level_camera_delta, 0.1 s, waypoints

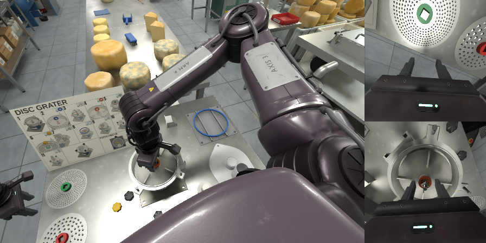R -101 556 242, 0 100 0, -20 0 -98, 50. L -568 664 116, 0 100 0, 64 0 -77, 56. Base. Camera 713, 0 79 61, 100 0 0

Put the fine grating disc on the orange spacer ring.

R508449516500481500522 L554497554500500500500 B500501500
